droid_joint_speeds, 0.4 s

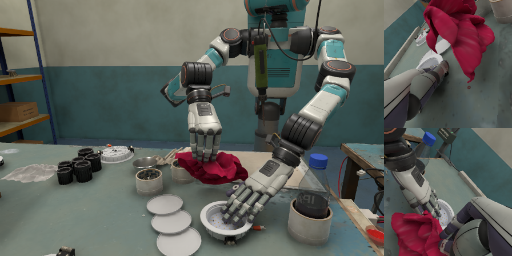R joints 45 41 -31 92 49 -73 8, 617 -251 897, 0 0 -100, 95 30 0, 0, tips 14 42 123, 21 53 121, 3 50 124, -13 47 120, -28 61 108. L joints 72 -7 -89 29 92 -38 -26, 660 -133 775, 1 -1 -100, -58 82 -1, 26, tips 56 -104 74, 26 -140 92, 5 -150 97, -17 -142 92, -40 -120 81. Torso joints 390. Camera 1184 -223 1148, -95 -12 -30, -13 99 -1

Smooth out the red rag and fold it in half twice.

[0.00, 0.00, 0.00, -0.01, 0.00, 0.00, -0.01, 1.00, 0.000, 0.000, 0.000, 0.000, 0.000, 0.000, 0.000, 0.000, 0.000, 0.000, 0.000, 0.000, 0.000, 0.000, 0.000, 0.00, 0.00, 0.01, -0.02, 0.00, 0.00, -0.01, 0.72, 0.000, 0.000, 0.000, 0.000, 0.000, 0.000, 0.000, 0.000, 0.000, 0.000, 0.000, 0.000, 0.000, 0.000, 0.003, 0.000]
